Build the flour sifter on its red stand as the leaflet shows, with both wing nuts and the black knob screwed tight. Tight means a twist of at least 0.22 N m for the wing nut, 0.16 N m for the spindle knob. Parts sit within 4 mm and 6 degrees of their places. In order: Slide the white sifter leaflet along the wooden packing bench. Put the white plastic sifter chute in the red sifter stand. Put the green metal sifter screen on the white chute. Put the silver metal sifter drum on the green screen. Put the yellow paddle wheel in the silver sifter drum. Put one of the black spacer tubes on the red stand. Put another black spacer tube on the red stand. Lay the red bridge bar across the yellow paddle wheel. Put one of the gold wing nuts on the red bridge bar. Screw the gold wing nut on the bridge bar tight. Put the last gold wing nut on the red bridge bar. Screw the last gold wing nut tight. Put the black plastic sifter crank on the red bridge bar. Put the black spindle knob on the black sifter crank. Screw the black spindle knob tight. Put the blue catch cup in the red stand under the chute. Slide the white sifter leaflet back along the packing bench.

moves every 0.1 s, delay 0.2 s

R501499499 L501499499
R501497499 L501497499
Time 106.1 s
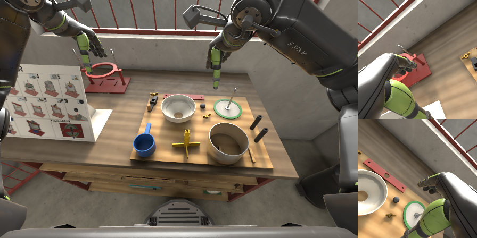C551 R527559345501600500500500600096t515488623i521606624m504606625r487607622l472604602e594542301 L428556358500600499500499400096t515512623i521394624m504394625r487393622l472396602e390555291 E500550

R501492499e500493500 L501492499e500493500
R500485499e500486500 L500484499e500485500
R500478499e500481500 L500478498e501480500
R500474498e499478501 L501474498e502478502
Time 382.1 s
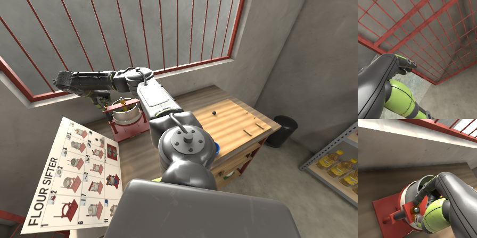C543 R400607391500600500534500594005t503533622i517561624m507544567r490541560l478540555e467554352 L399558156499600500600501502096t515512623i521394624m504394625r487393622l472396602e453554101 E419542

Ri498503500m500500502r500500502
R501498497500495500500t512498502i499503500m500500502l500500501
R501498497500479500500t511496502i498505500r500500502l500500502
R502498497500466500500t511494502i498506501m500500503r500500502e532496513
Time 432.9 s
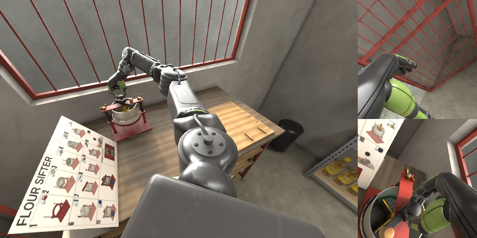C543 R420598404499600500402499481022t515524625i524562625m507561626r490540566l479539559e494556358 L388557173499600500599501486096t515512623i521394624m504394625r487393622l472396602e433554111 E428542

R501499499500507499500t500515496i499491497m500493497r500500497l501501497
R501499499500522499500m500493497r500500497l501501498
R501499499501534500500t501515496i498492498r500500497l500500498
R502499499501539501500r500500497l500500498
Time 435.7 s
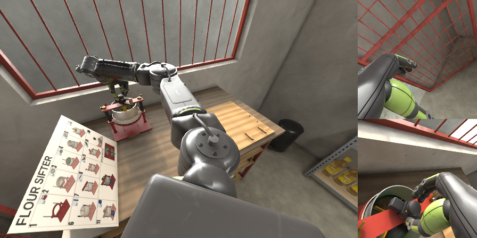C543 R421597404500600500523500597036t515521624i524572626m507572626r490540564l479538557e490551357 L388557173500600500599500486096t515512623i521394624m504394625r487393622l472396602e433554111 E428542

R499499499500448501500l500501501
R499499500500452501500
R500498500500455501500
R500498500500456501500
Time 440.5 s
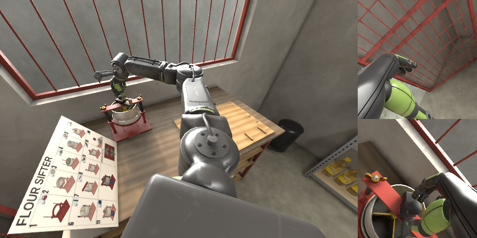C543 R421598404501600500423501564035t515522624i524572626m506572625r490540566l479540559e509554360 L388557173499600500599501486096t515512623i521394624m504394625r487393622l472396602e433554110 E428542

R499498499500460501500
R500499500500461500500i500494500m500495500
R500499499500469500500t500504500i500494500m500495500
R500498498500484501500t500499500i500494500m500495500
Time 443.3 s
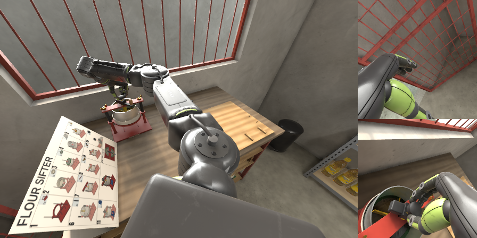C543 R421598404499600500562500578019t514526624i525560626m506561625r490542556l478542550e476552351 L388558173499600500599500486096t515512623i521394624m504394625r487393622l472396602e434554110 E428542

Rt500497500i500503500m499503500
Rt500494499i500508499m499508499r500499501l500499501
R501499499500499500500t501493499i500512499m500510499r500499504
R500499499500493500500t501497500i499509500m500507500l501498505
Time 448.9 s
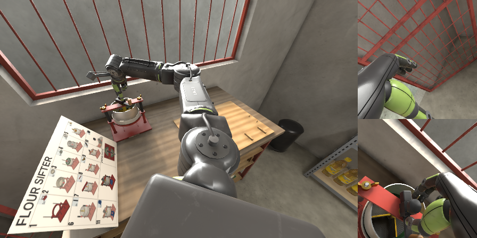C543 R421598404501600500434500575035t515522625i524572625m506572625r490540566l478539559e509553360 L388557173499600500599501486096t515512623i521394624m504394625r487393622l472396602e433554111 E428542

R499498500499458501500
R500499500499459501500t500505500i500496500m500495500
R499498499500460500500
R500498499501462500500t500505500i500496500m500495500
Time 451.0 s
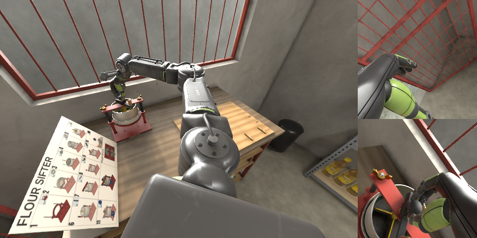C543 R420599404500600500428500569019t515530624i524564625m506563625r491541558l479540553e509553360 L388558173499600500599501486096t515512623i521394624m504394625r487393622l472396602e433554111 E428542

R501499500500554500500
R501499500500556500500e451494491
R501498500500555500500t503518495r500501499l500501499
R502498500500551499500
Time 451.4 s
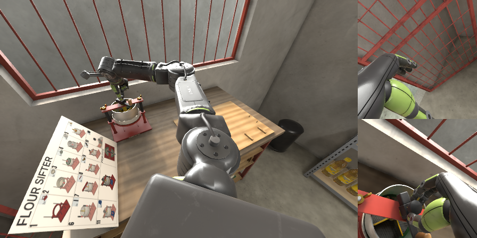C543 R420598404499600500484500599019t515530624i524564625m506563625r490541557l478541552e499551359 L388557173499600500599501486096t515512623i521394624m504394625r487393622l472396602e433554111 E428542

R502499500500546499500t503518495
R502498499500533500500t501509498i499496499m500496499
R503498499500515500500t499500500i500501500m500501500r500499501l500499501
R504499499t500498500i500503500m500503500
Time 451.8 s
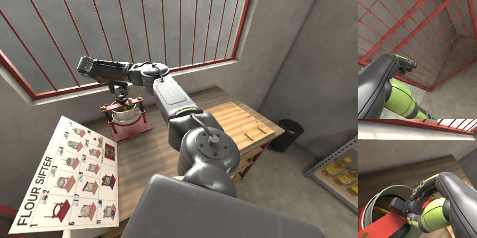C543 R421598404500600500561500579019t515529625i524563625m505563625r490542556l478542551e475551351 L388557173500600500599500486096t515512623i521394624m504394625r487393622l472396602e433554111 E428542

R503499499500499500500t500496500i500505500m500505500
Rt500493499i500508500m500508500r500499502l500500501
R501499499500499500500i500505500r500500504l500500503
R500499500500487500500t500497499r500499503l501499503
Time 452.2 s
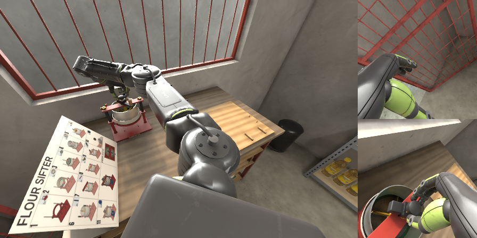C543 R421598403500600500566500575026t515526625i524566625m506566625r490541557l478541552e474551351 L389557173499600500599501486096t515512623i521394624m504394625r487393622l472396602e433554111 E428542

R501499500500468500500m501501500r500500506e537495516
R502499500500454500500t500501500i499500500l501498503 Le500500500
R503500499499448500500r500500504l501498503
R501498500499446500500r500500502
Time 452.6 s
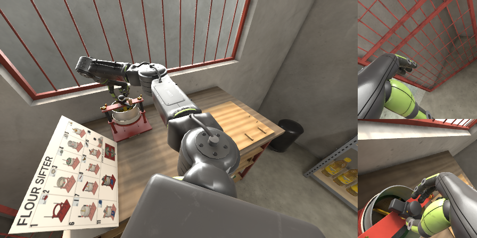C543 R421598404500600501539499592036t515521624i524572625m506572625r490540563l478540555e488549356 L388557173500600500599500486096t515512623i521394624m504394625r487393622l472396602e433554111 E428542

R500499500499445500500l500500502
R499499499500446501500
R499499499500450501500
R500498499500453501500
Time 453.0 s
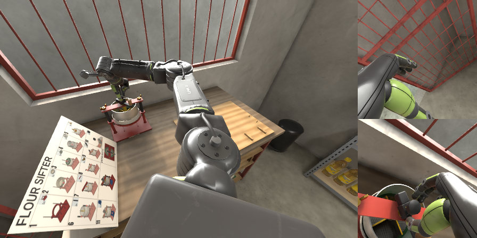C543 R421598404501600500461501592035t515521624i523572625m507572625r490540566l479538558e506552360 L388557173499600500599501486096t515512623i521394624m504394625r487393622l472396602e433554111 E428542

R500498500500456501500l500500501
R500498500500458501500
R499498499499459501500t500504500i500496500m500495500
R499498499499460500500
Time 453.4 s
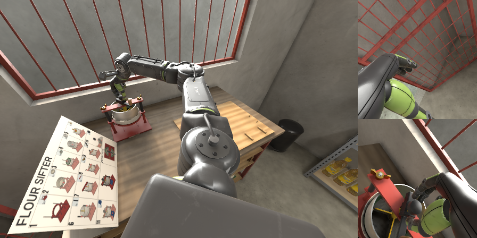C543 R421598404501600501412500547035t515521624i523572625m507572625r490540566l478539559e509553360 L388557173499600500599501486096t515512623i521394624m504394625r487393622l472396602e433554111 E428542

R500498499500461500500t500504500i500496500m500494500e466500496
R500499499501466501500t500504500i500496500m500494500
R500498499501480501500i500496500m500494500
R501499498500493500500t500499500i500496500m500494500
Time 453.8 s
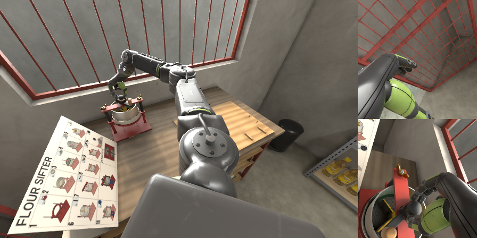C543 R420599404500600500400500492026t515525624i523567625m507566626r490540566l478539560e497554358 L388558173499600500599501486096t515512623i521394624m504394625r487393622l472396602e433554110 E428542

Ri500496500m500494500
Ri500496500m500499499
Ri500495500
Rt500506499i500499499m500495498
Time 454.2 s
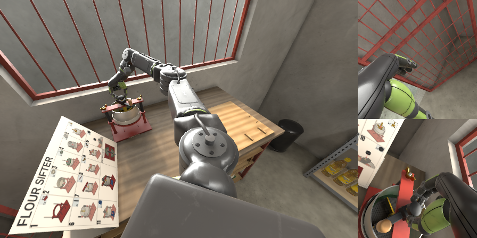C543 R420599404500600500402500480023t515524624i523563625m507561626r490540566l478539560e494555358 L388558173499600500599501486096t515512623i521394624m504394625r487393622l472396602e434554110 E428542

Rt501512498i499497499m499492498r500500498l501501498
Rt501514497i499496498m499492497r500500497
R501498500500511500500i499494498m499492497l501501497
R502498500500527500500r500500497
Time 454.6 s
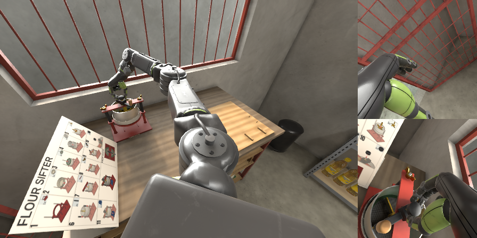C543 R420599404500600500402500480020t515526624i523562625m506560626r490540564l479539558e494555358 L388558173499600500599501486096t515512623i521394624m504394625r487393622l472396602e433554110 E428542

R502498499501536500500r500500497l500500498
R502498499501538501500t501514497i499493498m500492497r500500497l500500498
R501498499500539501500t501516496m500491496r500500497l500500498
R501498499500540500500t502517495i499492497m500490496l500501498e509493500 Le499500502
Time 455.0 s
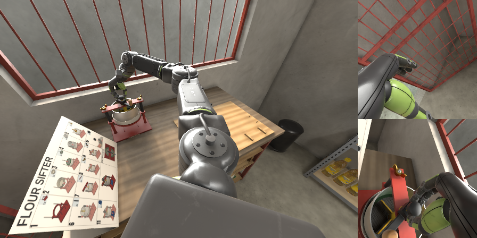C543 R420599404501600500402500520020t515526624i524562625m506560626r490540561l479540556e505554360 L388558173499600500599501486096t515512623i521394624m504394625r487393622l472396602e433554110 E428542

R501498498500541500500r500501497l500501498
R501498498500542500500l500501498
R501498498500546500500i498492498l500501498
R501498498500551500500r499501499e469494497
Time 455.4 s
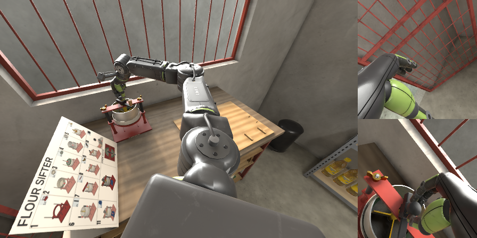C543 R421599404500600500430500571019t514527624i524561625m506560626r490541558l479541553e510553360 L388558173500600500599500486096t515512623i521394624m504394625r487393622l472396602e433554110 E428542

R501498499500554500500
R501498499500556499500
R500498499500554499500r500502499l500500499
R500498498500552499500e443496480
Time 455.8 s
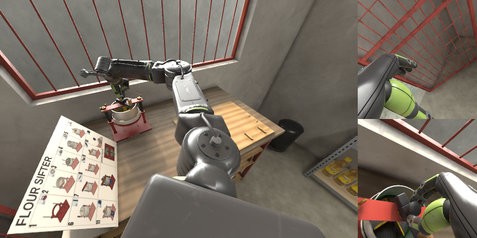C543 R421598404499600500497500600019t514526624i523561625m506559626r490542557l478542552e499550359 L388557173499600500599501486096t515512623i521394624m504394625r487393622l472396602e432554111 E428542

R501498497500546500500t502513497i499495498m500493497r500501500
R502497497500527500500t501504499i500499499m500498499r500499500l500500501
R503498497t500499500i500501500m500501500
Rt500496500i500503500m500503500r500499500
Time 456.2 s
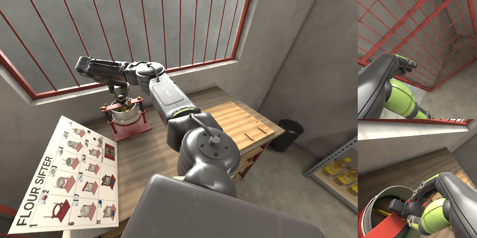C543 R421598404499600501562500578019t514526624i523561625m507560626r490543556l478542551e478549352 L388557173500600500599500486096t515512623i521394624m504394625r487393622l472396602e433554111 E428542

Rt500495500i500506500m500506500r500499501
Rt500493500i500510500m500512499r500499502l500500501
R500499499500495500500t500497500i500507500m500509499r500499506l501498503
R500499500500477500500t501501500r500499505l501499503
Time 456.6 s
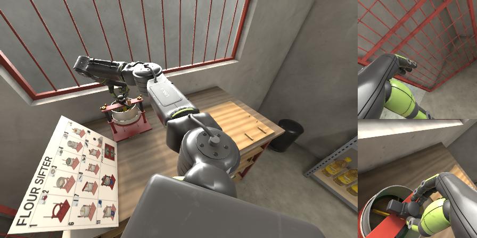C543 R421598404499600500564500577029t514522624i524566625m507565626r490542557l478542552e475549351 L388557173499600500599501486096t515512623i521394624m504394625r487393622l472396602e433554111 E428542

R501499500500461500500l501498505
R503499500500451500500r500500502
R502499500500447500500t500501500r500500502l500499504e549501514
R501499500499445500500r500500502l500500502
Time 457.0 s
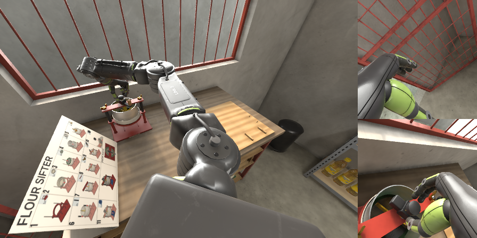C543 R421598404500600500520500598036t515521624i523572625m507572625r490540562l478539557e491550357 L388557173500600500599500486096t515512623i521394624m504394625r487393622l472396602e433554111 E428542

R499499499499445500500r500500502
R499499499500448500500r500500502l501500501
R499498499500452501500
R500499500499456501500
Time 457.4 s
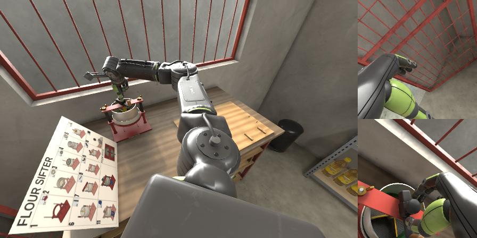C543 R421599404501600500444500583035t515522624i523572625m507572625r490540565l478539559e507552360 L388558173499600500599501486096t515512623i521394624m504394625r487393622l472396602e433554110 E428542

R500498500499458501500
R500498500500459501500t500501500m500499500
R499498499500459501500t500505500i500496500m500496500
R500499499500460501500e471500497 Le500501500
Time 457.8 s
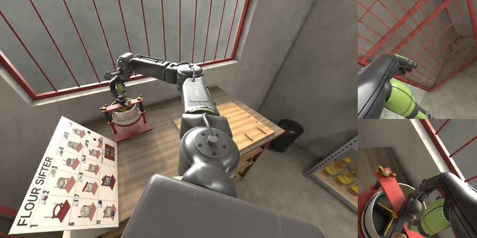C543 R420599404501600500406501534035t515522624i523572625m507572625r490540566l479539560e508554360 L388558173499600500599501486096t515512623i521394624m504394625r487393622l472396602e433554110 E428542

R500499499500461500500t500504500i500496500m500496500
R500497499500473501500t500504500i500496500m500496500
R500499497500488501500i500496500m500496500
Rt500499500i500496500m500496500
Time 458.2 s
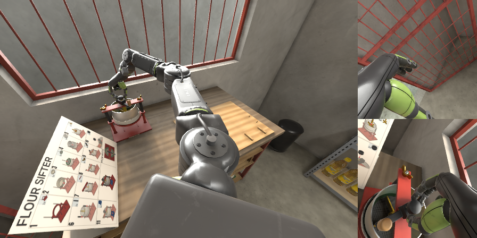C543 R420599404500600500402500482026t515526624i523567625m507567625r490540566l479539560e495554358 L388558173499600500599500486096t515512623i521394624m504394625r487393622l472396602e433554110 E428542

R501498499i500496500m500496500
Rt500503500i500499500m500499500
Rt501510498i499497499m499497499r500500499l500500498
R502499499500502500500t501517496i499494498m499494497r500500497l500500497
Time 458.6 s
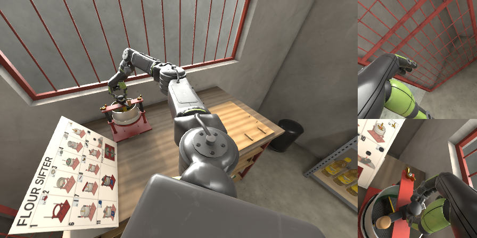C543 R420599404499600500402499480023t515526624i524564626m507564625r490540566l479539560e494554358 L388558173499600500599501486096t515512623i521394624m504394625r487393622l472396602e433554110 E428542

R502499499500513499500t501518495i499492498m499493497l501500497
R501498499501528499500t501517495i499491497m500492497r500500497l501500497
R502498499501536500500r500500497
R502498499500539501500t503516495l500500498
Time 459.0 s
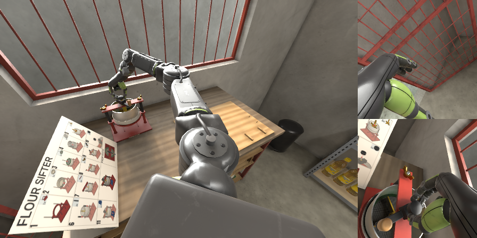C543 R420599404501600500400501493019t514529624i524564625m506563625r490540563l479539557e497554359 L388558173499600500599501486096t515512623i521394624m504394625r487393622l472396602e433554110 E428542

R501498499500540501500r500500497l500500498
R501498498500540501500
R501498498500541500500r500501497l500501498e500494499
R501498498500543500500
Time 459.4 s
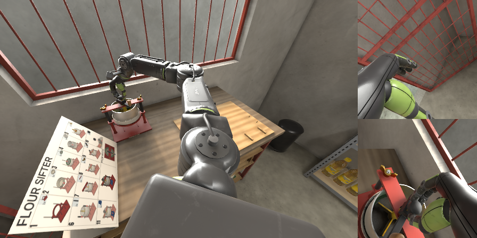C543 R420599404500600500416500554019t514529624i524564625m506563625r490540559l479539554e510553360 L388558173499600500599501486096t515512623i521394624m504394625r487393622l472396602e433554110 E428542

R501498499500547500500
R501498499500551500500r499501498l500501499
R501498499500555500500e457492494
R501498499500556499500
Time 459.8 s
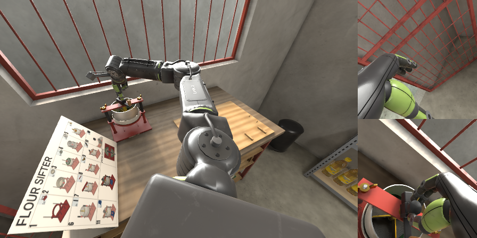C543 R421598404499600500470500595019t514529624i524564625m506563625r490541557l479540552e503550359 L388557173499600500599501486096t515512623i521394624m504394625r487393622l472396602e433554111 E428542

R501498499500553499500r500502499l500501499
R501498499500549499500
R502498499500544499500t502512497i499493498m500495498r500501500
R502498498500527499500t501505499i500498499m500498499r500499500
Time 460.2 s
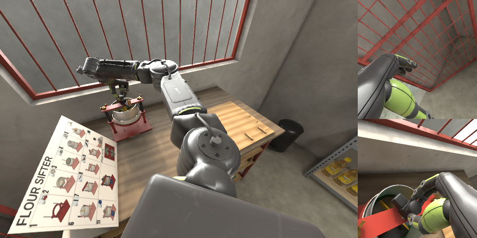C543 R421598404499600500537500593019t514529624i524564625m506562625r490543556l478541551e488549356 L388557173499600500599501486096t515512623i521394624m504394625r487393622l472396602e433554111 E428542

R503498498t500499500i500502500m500501500l500499501
Rt500497500i500504500m500503500r500499500
Rt500495500i500505500m500505500
R502499499499499500500t501494500i500506500m500508500r500499504l500500502
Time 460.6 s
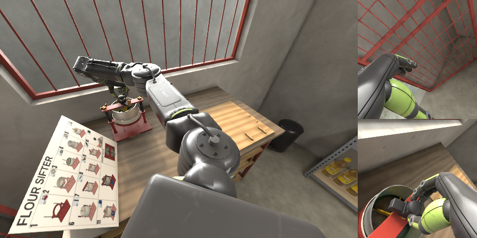C543 R421598404500600501565499576024t514526624i524566625m506564625r490542556l478541551e475549351 L389557173499600500599501486096t515512623i521394624m504394625r487393622l472396602e433554111 E428542

R501499499500495500500l501499506e503495502
R501499500500479500500t501498500r500499507l501499505e523493511
R501499500499461500500l501500502
R502499500499450500500t500501500r500500504l500500502
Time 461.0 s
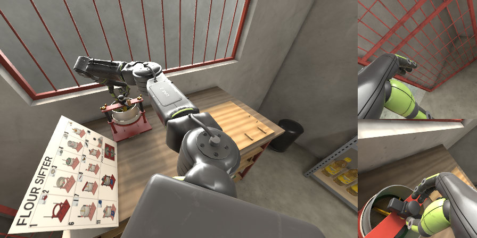C543 R421598404500600501554499584036t515521624i524571625m506572625r490541561l478540556e479548353 L388557173500600500599500486096t515512623i521394624m504394625r487393622l472396602e433554111 E428542

R502499500500446501500r500500502e551501515
R501499500500445501500r500500502
R500499499499446500500l501500501
R499499499499449500500
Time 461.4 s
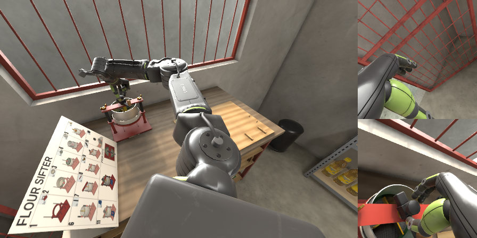C543 R421598404500600500480500598035t515522624i524572625m506572625r490540565l478540558e500548359 L388557173499600500599501486096t515512623i521394624m504394625r487393622l472396602e433554111 E428542

R499499499500453501500
R499498499500457501500l500499501
R500498500500459501500
R500498500499460501500
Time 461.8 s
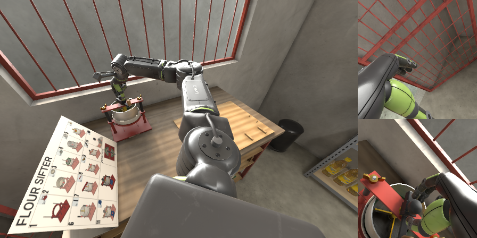C543 R421599404501600500426500567035t515522624i524572625m506572625r490540566l479540559e509551360 L388557173500600500599500486096t515512623i521394624m504394625r487393622l472396602e433554111 E428542

R500498499499461501500t500505500i500497500m500496500
R499498499500461500500e473500497
R499499499501462500500i500496500m500496500
R499498499500470501500t500504500i500497500m500496500
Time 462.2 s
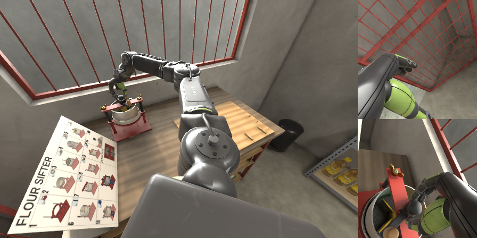C543 R420599404501600500400501508029t515525624i524569625m506569625r490540566l478539560e503553359 L388557173499600500599501486096t515512623i521394624m504394625r487393622l472396602e432554111 E428542

R501499498500484501500t500499500i500497500m500496500
R501498498i500497500m500496500
Ri500497501m500496501
Ri500497500m500495500
